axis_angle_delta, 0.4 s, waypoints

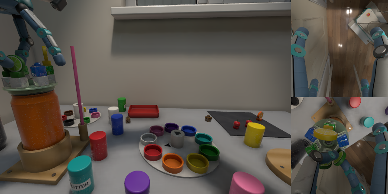R 467 -51 231, 1 -1 -100, -78 62 -2, 8, tips 0 -11 122, 76 0 122, 0 10 122, -78 0 121. L 389 266 340, 0 0 -100, 0 -100 0, 126, tips 0 73 123, 73 0 123, 0 -73 123, -73 0 123. Base. Head -42 16. Camera 147 -62 233, 71 -64 -28, -67 -74 0

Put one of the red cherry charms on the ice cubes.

right position: -0.2 -0.1 1.5; gripper: 1.5; thumb: 0.0 -0.3 0.1; index: 1.4 0.0 -0.8; middle: 0.0 0.4 0.1; ring: -1.2 0.0 -0.8
left position: 0.0 0.0 0.0
base: 0.0 0.0 0.0
